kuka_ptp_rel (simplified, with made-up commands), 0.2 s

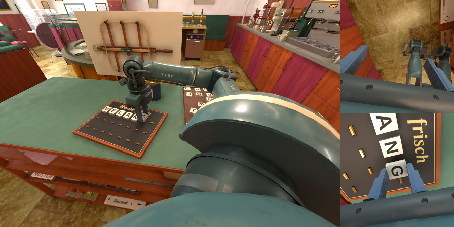R joints 66 69 -59 110 -96 101 24, 416 -347 51, 0 -1 -100, 24 -97 1, 36. L joints 4 111 16 124 119 -94 37, 309 349 190, 0 0 -100, 0 -100 0, 110. Torso joints 266. Base. Head -55 40. Camera 78 -70 412, 44 -63 -64, -82 -57 0

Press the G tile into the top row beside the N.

R: PTP_REL {A1 0.02, A2 -0.18, A3 -0.01, A4 0.00, A5 -0.05, A6 0.07, A7 0.15}
R: GRIP(27.1)
